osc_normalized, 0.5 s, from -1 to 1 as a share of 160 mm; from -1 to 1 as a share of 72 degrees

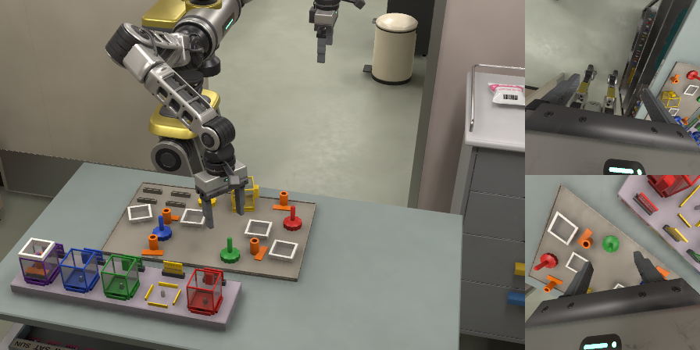R 274 -614 128, 7 -6 -100, -64 -77 0, 73. L 400 -53 307, 0 0 -100, 0 -100 0, 110. Base. Camera 676 -1867 1123, -20 80 -56, 97 24 0

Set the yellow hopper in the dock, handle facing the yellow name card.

[-0.059, 0.846, -0.004, 0.031, 0.093, 0.531, -0.33, 0.000, 0.000, 0.000, 0.000, 0.000, 0.000, -1.00, 0.000, 0.000, 0.000]
